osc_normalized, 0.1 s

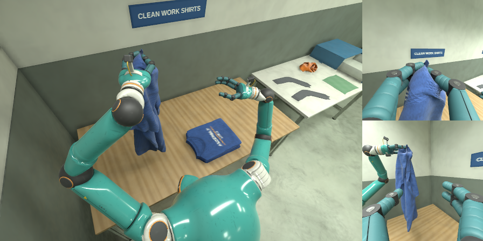R 386 -255 602, 47 87 17, 88 -47 1, 80, tips 0 -49 146, 12 48 147, -12 48 147. L 440 88 799, 90 -43 4, -43 -90 0, 3, tips 0 12 145, 12 -5 147, -12 -10 144. Base. Camera -76 219 1099, 56 -33 -76, -47 -88 4

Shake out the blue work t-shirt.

[0.000, 0.000, 0.000, 0.000, 0.000, 0.000, -0.28, 0.000, 0.000, 0.000, 0.000, 0.000, 0.000, 0.000, 0.000, 0.000, 0.000, 0.000, 0.000, 0.000, 0.000, 0.000, 1.00, 0.000, 0.000, 0.000, 0.000, 0.000, 0.000, 0.000, 0.000, 0.000, 0.000, 0.000, 0.000]
